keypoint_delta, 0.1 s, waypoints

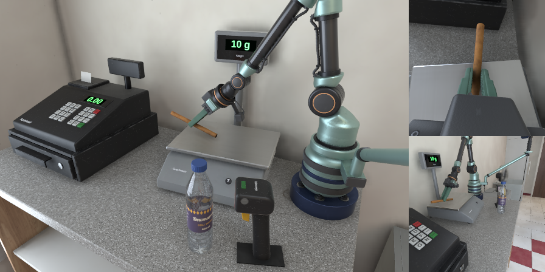R -37 390 856, -60 72 36, 52 0 86, 13. Camera 530, 0 46 89, 100 0 0

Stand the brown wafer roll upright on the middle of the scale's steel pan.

R510514510497492512494492503
